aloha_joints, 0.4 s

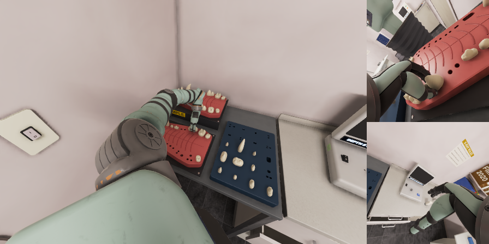R joints 142 64 -92 80 -108 112 -171, 429 -172 624, 0 0 -100, 100 0 0, 81, tips 13 -10 103, 18 89 104, 3 90 105. L joints 47 63 -65 41 -106 121 -10, 375 509 27, 0 0 -100, 63 78 0, 24, tips 12 -21 104, 20 -57 105, 4 -57 105. Torso joints 441. Base. Head 58 44. Camera 36 71 608, 38 62 -69, 85 -52 0
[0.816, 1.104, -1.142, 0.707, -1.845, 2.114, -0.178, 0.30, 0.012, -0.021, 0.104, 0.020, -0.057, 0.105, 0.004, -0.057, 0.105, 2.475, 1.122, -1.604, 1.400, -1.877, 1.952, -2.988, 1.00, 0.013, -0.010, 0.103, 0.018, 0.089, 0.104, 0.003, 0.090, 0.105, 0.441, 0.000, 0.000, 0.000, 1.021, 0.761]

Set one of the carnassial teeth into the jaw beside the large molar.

[0.818, 1.058, -1.156, 0.631, -1.848, 2.107, -0.214, 0.12, 0.015, -0.049, 0.093, 0.018, -0.043, 0.100, 0.004, -0.043, 0.100, 2.472, 1.114, -1.605, 1.392, -1.877, 1.951, -2.989, 1.00, 0.013, -0.010, 0.103, 0.018, 0.089, 0.104, 0.003, 0.090, 0.105, 0.441, 0.000, 0.000, 0.000, 1.020, 0.761]
